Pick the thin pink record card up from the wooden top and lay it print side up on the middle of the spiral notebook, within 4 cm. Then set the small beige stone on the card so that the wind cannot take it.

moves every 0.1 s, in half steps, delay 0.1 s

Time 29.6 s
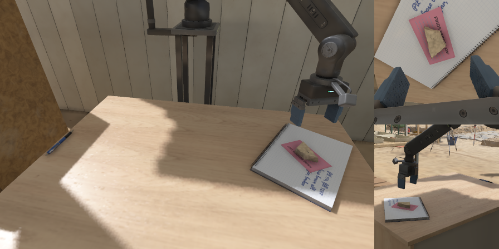C534 R586584370501600491401500487094

hold
hold
hold
hold
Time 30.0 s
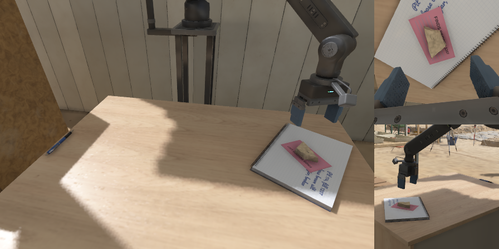C534 R586584370501600491401500487094

hold
hold
hold
hold
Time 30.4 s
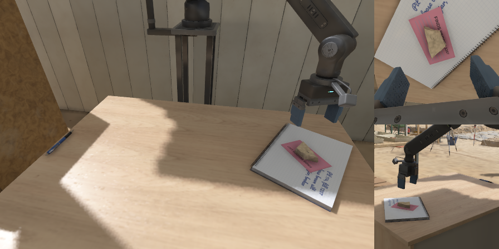C534 R586584370501600491401500487094

done
